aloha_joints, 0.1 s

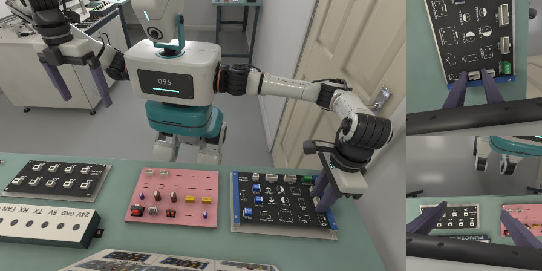R joints 155 36 -114 101 -38 99 -122, 334 -165 241, 0 0 -100, 0 100 0, 128. L joints 96 85 -78 93 -88 108 -71, 381 526 48, 0 0 -100, -98 -18 0, 34. Torso joints 198. Base. Camera 753 302 583, -70 -19 -69, -25 97 -1
[1.683, 1.482, -1.363, 1.625, -1.542, 1.887, -1.245, 0.27, 2.698, 0.628, -1.987, 1.766, -0.663, 1.735, -2.123, 1.00, 0.198, 0.000, 0.000, 0.000]

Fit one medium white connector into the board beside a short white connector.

[1.683, 1.483, -1.363, 1.625, -1.541, 1.886, -1.245, 0.31, 2.698, 0.628, -1.987, 1.766, -0.663, 1.735, -2.123, 1.00, 0.198, 0.000, 0.000, 0.000]
